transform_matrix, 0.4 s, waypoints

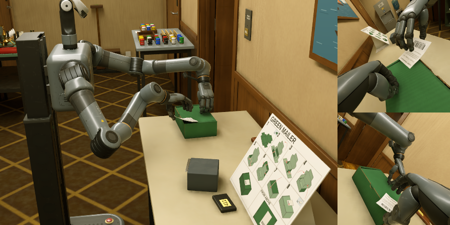R 519 -40 925, 32 19 -93, 80 47 37, 62, tips 17 6 123, 27 85 125, 6 85 124, -16 85 121. L 645 50 893, -9 -2 -100, -13 99 -1, 0, tips 17 -42 122, 24 -54 125, 6 -50 123, -13 -51 121. Base. Camera 242 -1781 1605, 12 93 -36, 99 -14 -2
right matrix: -0.507 0.800 0.320 0.519 0.862 0.470 0.192 -0.040 0.003 0.373 -0.928 0.925; gripper: 0.062; thumb: 0.017 0.006 0.123; index: 0.027 0.085 0.125; middle: 0.006 0.085 0.124; ring: -0.016 0.085 0.121
left matrix: -0.987 -0.132 -0.092 0.645 -0.131 0.991 -0.021 0.050 0.094 -0.009 -0.996 0.893; gripper: 0.000; thumb: 0.017 -0.042 0.122; index: 0.024 -0.054 0.125; middle: 0.006 -0.050 0.123; ring: -0.013 -0.051 0.121
base: 0.000 0.000 0.000

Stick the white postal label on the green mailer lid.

right matrix: -0.507 0.794 0.336 0.517 0.862 0.468 0.195 -0.042 -0.003 0.388 -0.922 0.926; gripper: 0.052; thumb: 0.017 0.007 0.123; index: 0.026 0.074 0.125; middle: 0.006 0.075 0.124; ring: -0.015 0.075 0.121
left matrix: -0.986 -0.134 -0.100 0.644 -0.132 0.991 -0.020 0.058 0.102 -0.006 -0.995 0.907; thumb: 0.017 -0.045 0.122; index: 0.024 -0.053 0.124; middle: 0.006 -0.051 0.124
